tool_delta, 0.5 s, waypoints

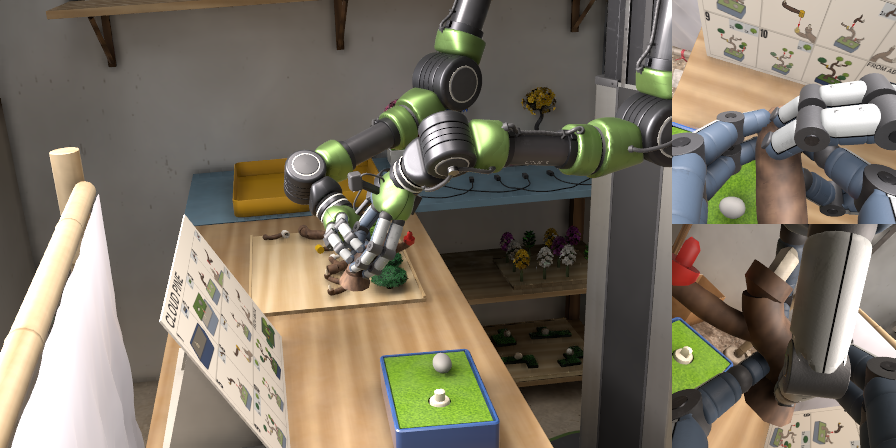R 12 491 1179, 20 10 -97, -65 -73 -21, 19, tips 0 -17 144, 12 19 146, -12 19 146. L 6 495 1172, -50 85 -13, -29 -3 96, 17, tips 0 16 145, 12 -17 146, -12 -19 146. Base. Camera 734, -2 34 94, 100 6 0

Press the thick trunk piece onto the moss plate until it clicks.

R498499500500500500507t500496500i500504501m500504500 L500500499500500498485t500462475i500531484m500533484 B500500500
